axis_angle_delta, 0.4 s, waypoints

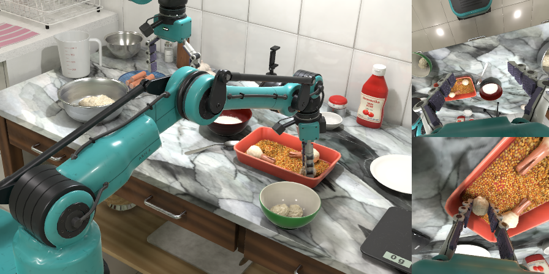R 802 -301 31, 9 -10 -99, 82 58 1, 36. L 595 11 285, 0 0 -100, 0 100 0, 116. Camera -466 -823 890, 72 49 -50, 58 -82 3

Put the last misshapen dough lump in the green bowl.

right position: -2.1 -0.3 6.3; rotation: 0.61 0.03 -0.79 1.2; gripper: 3.5
left position: 0.0 0.0 0.0; rotation: -0.61 -0.79 -0.01 0.1
